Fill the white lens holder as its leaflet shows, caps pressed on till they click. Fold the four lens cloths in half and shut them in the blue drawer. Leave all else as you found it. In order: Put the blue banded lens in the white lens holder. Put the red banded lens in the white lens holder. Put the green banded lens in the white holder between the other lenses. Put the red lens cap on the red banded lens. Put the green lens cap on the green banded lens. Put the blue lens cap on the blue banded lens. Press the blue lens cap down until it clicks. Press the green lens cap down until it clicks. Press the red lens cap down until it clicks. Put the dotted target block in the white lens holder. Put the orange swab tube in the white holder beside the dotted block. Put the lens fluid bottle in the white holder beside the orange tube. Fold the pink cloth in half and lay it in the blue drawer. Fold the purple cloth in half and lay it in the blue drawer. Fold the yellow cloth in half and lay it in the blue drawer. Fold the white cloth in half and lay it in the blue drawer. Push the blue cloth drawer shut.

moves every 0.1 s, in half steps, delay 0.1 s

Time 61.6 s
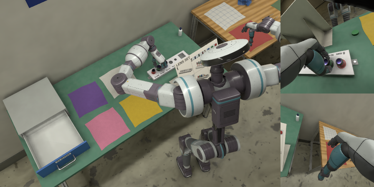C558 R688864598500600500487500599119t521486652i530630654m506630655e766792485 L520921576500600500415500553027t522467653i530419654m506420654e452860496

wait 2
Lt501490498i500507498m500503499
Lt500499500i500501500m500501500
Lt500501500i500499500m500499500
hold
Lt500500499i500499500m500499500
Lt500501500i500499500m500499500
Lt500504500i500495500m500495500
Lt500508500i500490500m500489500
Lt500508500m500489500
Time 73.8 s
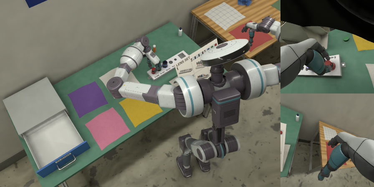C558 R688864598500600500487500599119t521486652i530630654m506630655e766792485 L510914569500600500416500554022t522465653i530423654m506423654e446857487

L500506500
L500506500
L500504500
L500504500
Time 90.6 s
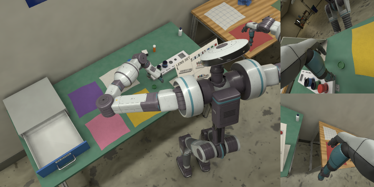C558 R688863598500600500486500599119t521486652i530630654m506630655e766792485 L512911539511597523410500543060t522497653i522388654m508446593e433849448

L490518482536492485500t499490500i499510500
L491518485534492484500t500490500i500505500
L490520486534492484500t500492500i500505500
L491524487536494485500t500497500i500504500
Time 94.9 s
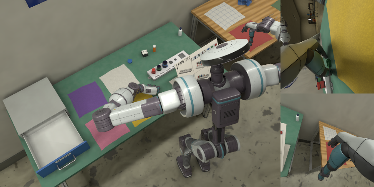C558 R688864598500600500487500599119t521486652i530630654m506630655e766792485 L509931535526560576405500532029t521476653i522409655m508446593e432837417

Lt501495500i501505500
Lt501495500i501505500
Lt500495500i500505500
Lt500495500i500505500
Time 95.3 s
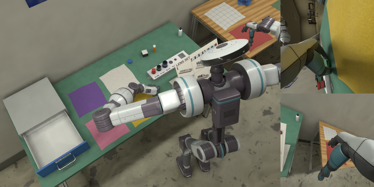C558 R688864598500600500487500599119t521486652i530630654m506630655e766792485 L509931535526560576405500532021t521471654i523413655m508446593e432837417

Lt500495500i501505500
Lt500499500i500502500
Lt501496499i501506499m500500498
Lt500493498i501509498m500501496
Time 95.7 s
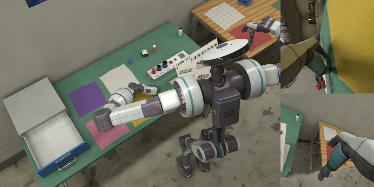C558 R688864598500600500487500599119t521486652i530630654m506630655e766792485 L509931535526560576405500532018t521469654i522414655m508446593e432837417

Lt500494498i501508498
Li501508498m500500496
Lm500500496
Lt501494499m500500496
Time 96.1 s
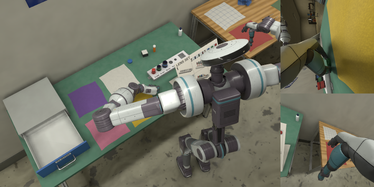C558 R688864598500600500487500599119t521486652i530630654m506630655e766792485 L509931535526560576405500532017t521468653i523416655m509446588e432837417

Lm500500496
hold
Lm500500496
L498498499
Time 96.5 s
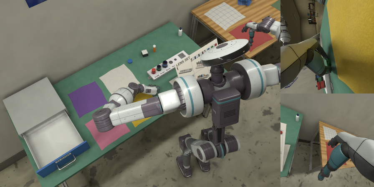C558 R688864598500600500487500599119t521486652i530630654m506630655e766792485 L509931535526560576405500532017t522468653i523416655m509446584e432837417

L498496499m500500496
L500490500499498502500t500495499i501506499m500499497
L502484501496498502500t500497499i500504499m500498499
L503482499486494503500i500503500m500499502
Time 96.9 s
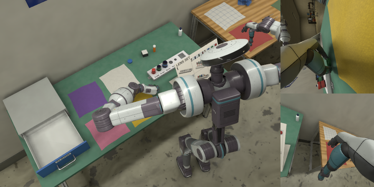C558 R688864598500600500487500599119t521486652i530630654m506630655e766792485 L509930535525561576405499531017t521468653i523416655m509446579e432836417

L506486499476488504500t500497500m500500504
L507488497468486506500m500501504
L508488495467484507500
L509488494467484507500
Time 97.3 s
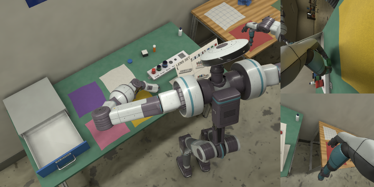C558 R688864598500600500487500599119t521486652i530630654m506630655e766792485 L510927534517574566403501524018t521468653i522415655m509446583e431834418

L510490492468484506500
L510492492466484505500
L509494494465484506500
L508496495465484506500
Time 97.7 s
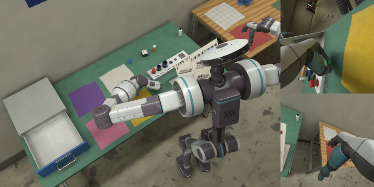C558 R688863598500600500487500599119t521486652i530630654m506630655e766792485 L511926531507587548401501512018t521468653i522416655m509446584e431835421

L507496497466484505500
L507498497467484500500
L507498497468484499500
L505498496466484497500
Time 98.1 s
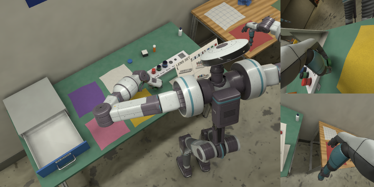C558 R688864598500600500487500599119t521486652i530630654m506630655e766792485 L513926530501596526400501501018t521468653i522416655m509446584e431840427

L505500496466484497500
L504500498466484497500
L507500497468484499500
L504500498468484499500e505518536
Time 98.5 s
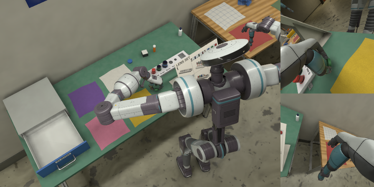C558 R688864598500600500487500599119t521486652i530630654m506630655e766792485 L514926528501600503401501489018t521468653i522416655m509446584e432845433

L505500496466486497500
L504500498467486496500
L505502496468484491500
L502502497469484490500
